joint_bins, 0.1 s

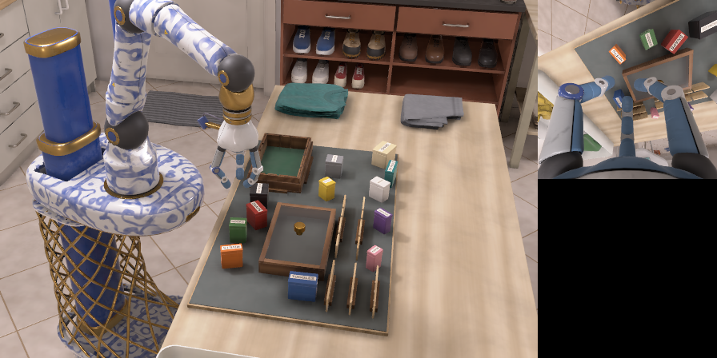R joints 1 9 -11 96 2 75 -73, 461 -76 243, 0 0 -100, 50 87 0, 30, tips 0 -29 147, 17 10 147, -17 10 147. Torso joints 495. Base. Camera 1146 -1066 1038, -44 71 -55, 85 53 0

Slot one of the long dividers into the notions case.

128 128 128 128 128 128 129 32 128 131 128 128 128 128 128 128 128 128 137 112 137
